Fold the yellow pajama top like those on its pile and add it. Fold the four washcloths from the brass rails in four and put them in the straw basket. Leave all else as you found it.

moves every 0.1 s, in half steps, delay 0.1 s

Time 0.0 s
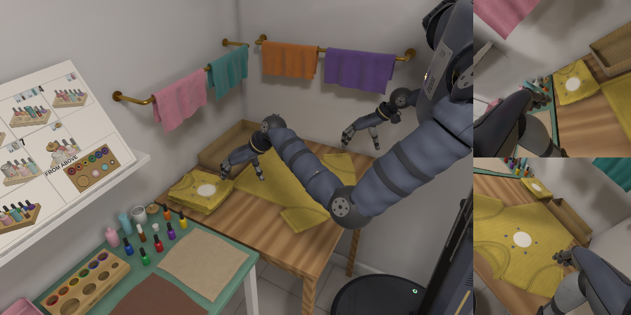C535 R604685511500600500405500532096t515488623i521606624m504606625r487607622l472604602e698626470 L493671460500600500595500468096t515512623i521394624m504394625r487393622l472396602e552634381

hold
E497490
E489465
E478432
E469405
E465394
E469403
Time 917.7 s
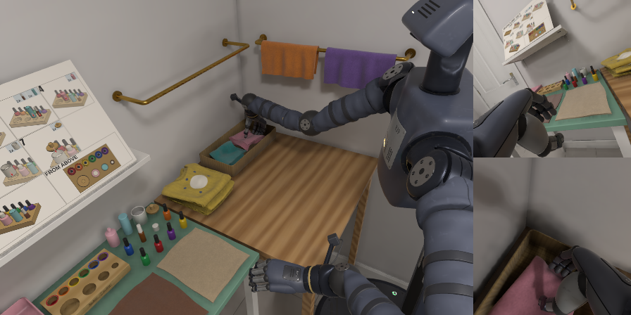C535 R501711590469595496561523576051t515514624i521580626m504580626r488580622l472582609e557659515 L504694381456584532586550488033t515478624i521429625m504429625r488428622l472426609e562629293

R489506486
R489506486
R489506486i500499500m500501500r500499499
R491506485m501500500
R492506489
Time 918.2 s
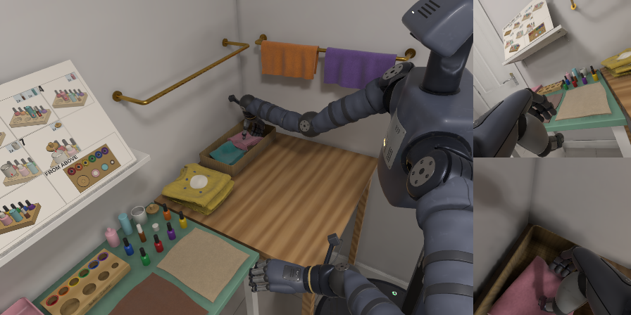C535 R499711587469595496561523576050t515514624i521579625m504580625r488579621l472582609e556659513 L504694381456584532586550488033t515478624i521429625m504429625r488428622l472426609e562629293

R494506491r499500500
Rm499500501
hold
hold
Ri501500500m500501500
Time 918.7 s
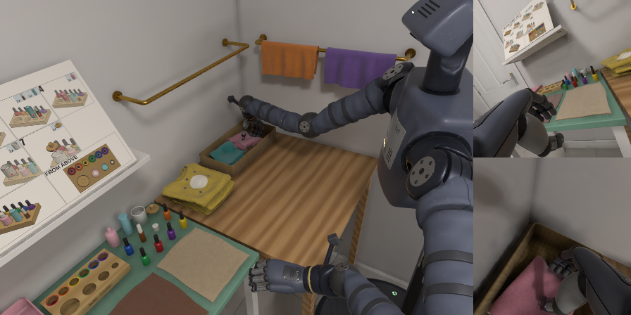C535 R498711586469595496561523576050t515514624i521579625m504579625r487579621l472582609e556659512 L504694381456584532586550488033t515478624i521429625m504429625r488428622l472426609e562629293

hold
R497504496r501500500
R498500498
R498494498m499501501r500501501
R498488498m499501501
R500482500i499500500
R502480502r500499500
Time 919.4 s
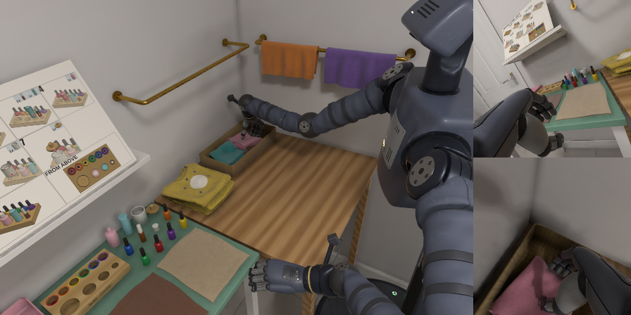C535 R498710585469595495561524576050t515514624i522579625m504580626r487581622l472582609e556659512 L504694381456584532586550488033t515478624i521429625m504429625r488428622l472426609e562629293

R503484504m501499499
R503488506
R506494509498500500500
R511498514
R513500518498500502500
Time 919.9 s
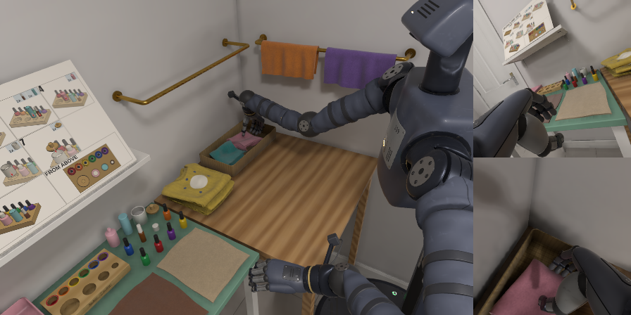C535 R499706587469595495561524575050t515514624i521579625m504579625r487580622l472582609e556659512 L504694381456584532586550488033t515478624i521429625m504429625r488428622l472426609e562629293

R513500518
R511500516
R506506509498500500500
R503512504
R502516502498500502500
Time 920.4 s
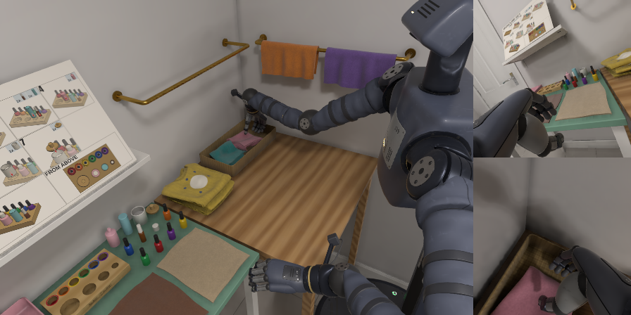C535 R501707591468594493561526575050t515514624i521579625m504579625r487580622l472582609e557658515 L504694381456584532586550488033t515478624i521429625m504429625r488428622l472426609e562629293

R502520502498500502500
R500520500498500502500
R498516498498500502500
R498510498
R500506498498500500500
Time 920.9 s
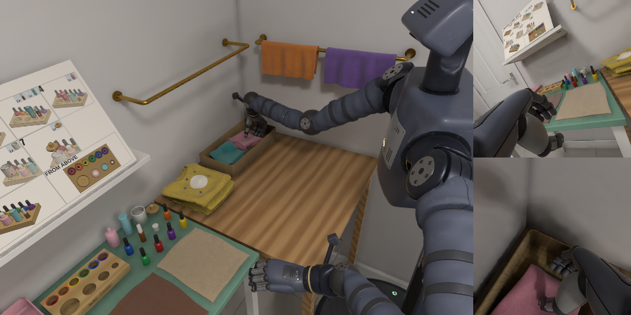C535 R501712591466594492560528575050t515514624i521579625m504579625r487580622l472582609e558659516 L504694381456584532586550488033t515478624i521429625m504429625r488428622l472426609e562629293

R500502498
hold
hold
R498502498498500502500t500505500i500495500m500495500r500495500l500495500
R498502498495500505500
R500502498495500505500t500505500i500495500m500495500r500495500l500496500
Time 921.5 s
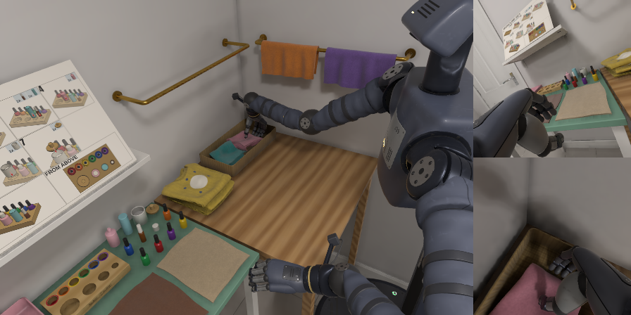C535 R501712590465593490560530574045t515517624i521576625m504576625r488577622l472579609e558658516 L504694381456584532586550488033t515478624i521429625m504429625r488428622l472426609e562629293

R500502498495500505500t500504500i500495500m500496500r500495500l500495500
R499502496495500505500t500504500i500495500m500496500r500495500
R499502496495500505500t500504500i500495500m500496500r500495500l500495500
R500502498494500503500t499504500i500495500m500496500r500495500l500495500
R500502498494500503500t499505500i500495500m500496500r500495500l500495500
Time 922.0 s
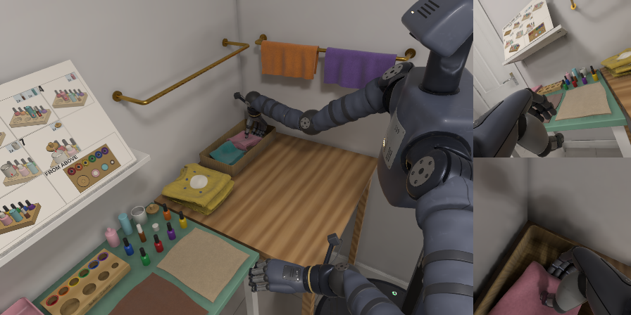C535 R501712589461591486558536573031t516523625i521569625m504570625r488569622l472571609e558659516 L504694381456584532586550488033t515478624i521429625m504429625r488428622l472426609e562629293

R500500498495500505500t500505500i500495500m500496500r500495500l500495500
R499502496495500505500t500505500i500495500m500496500r500495500l500494500
R497502496495500505500t500505500i500495500m500496500r500495500l500494500
R497502496495500505500t500505500i500495500m500496500r500495500l500494500
R500502498494500503500t500506500i500495500m500496500r500494500l500494500
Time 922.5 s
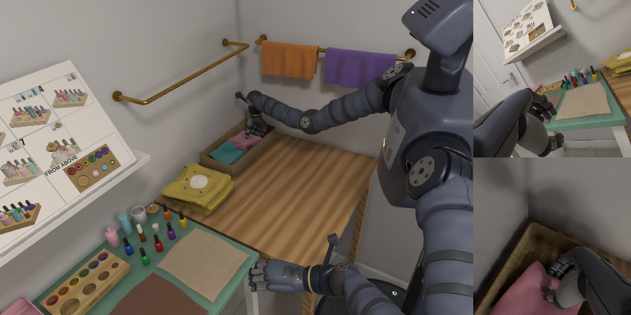C535 R500713588458589481557542571018t515529625i521561626m504563625r488561622l472562609e558658517 L504694381456584532586550488033t515478624i521429625m504429625r488428622l472426609e562629293

R500504498494500503500t500506499i500494499m500495500r500494500l501494500
R500504498t500507499i500494499m500495500r500494500l501494500
Rt500508499i500494500m500495500r500494500l500494500
Rt500503499i500494500m500495500r500494499l500494500
R500502498i500492499m500494500r500494499l500495500
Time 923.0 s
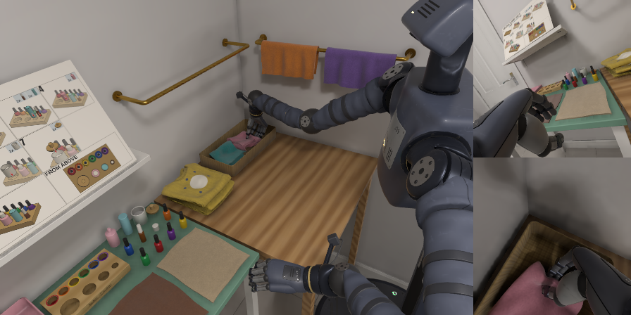C535 R500713588456587479556545569010t515532625i521557626m504558626r487553622l472554610e558658517 L504694381456584532586550488033t515478624i521429625m504429625r488428622l472426609e562629293

Ri500491498m500494500
Rm500494499
Ri500497499m500493499
Rt500512497i499495498m500498498
Rt501521494i499490496m500496497
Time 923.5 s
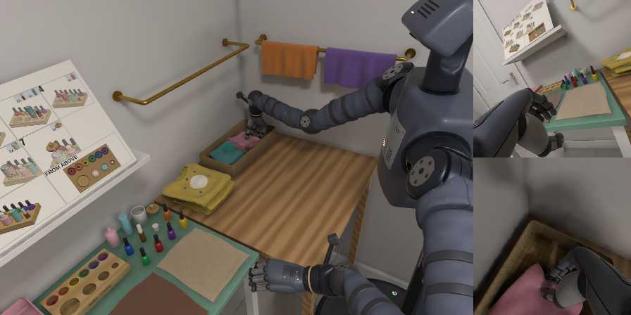C535 R500713588456587479556545569008t516528626i521552626m504551626r487547621l472549610e558658517 L504694381456584532586550488033t515478624i521429625m504429625r488428622l472426609e562629293

Rt502529490i499485494m500494496
Rt502529490
hold
Rt502529490m501492497
Rm501492496
R498500500m501491496
R498496500t502530489
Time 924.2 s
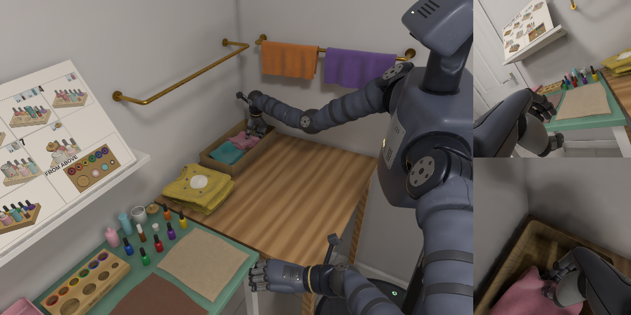C535 R500713588456587479556545569004t516531625i527548625m503552626r487547621l472549610e558658517 L504694381456584532586550488033t515478624i521429625m504429625r488428622l472426609e562629293

R500490500i493488494
R500486498
R497482496
R497478496
R497476496502500500500
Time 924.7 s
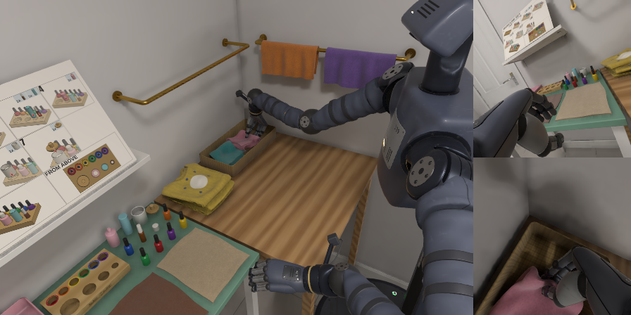C535 R500711587456587479556545569004t516531625i527549625m503552626r487547621l472549610e558658516 L504694381456584532586550488033t515478624i521429625m504429625r488428622l472426609e562629293

R497476496504500497500
R497478492504500497500
R497478492504500497500
R496480490503500495500
R496478490503500495500
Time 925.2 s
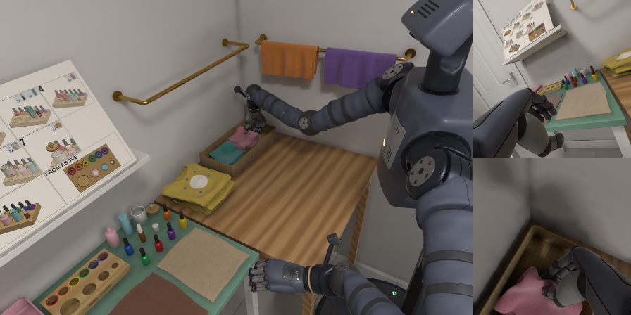C535 R499705586457588481557542571004t516531625i527549625m503552626r487547621l472549610e557658514 L504694381456584532586550488033t515478624i521429625m504429625r488428622l472426609e562629293

R496478490504500497500
R496480490504500497500
R496484490504500497500
R497488492
R497494496502500500500
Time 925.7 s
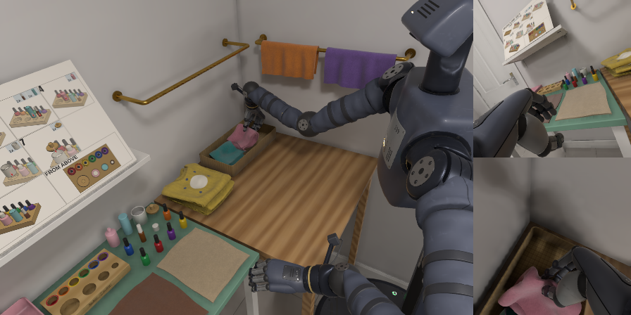C535 R498700584460590484558539572004t516531625i527549625m503552627r487547621l472549610e555658512 L504694381456584532586550488033t515478624i521429625m504429625r488428622l472426609e562629293

hold
hold
hold
R500494498502498498500
R500488498504498497500
R499480494506498497500
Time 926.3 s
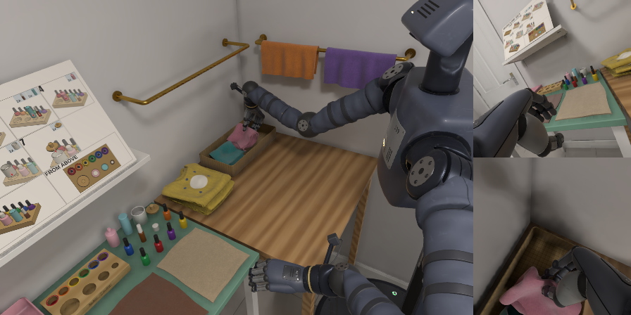C535 R498699583460591485558538572004t516531625i527549625m503552627r487547621l472549610e555658511 L504694381456584532586550488033t515478624i521429625m504429625r488428622l472426609e562629293

R497478492507498495500
R496474490507498493500
R494472489507498493500
R494472489509498494500
R494472489509498494500
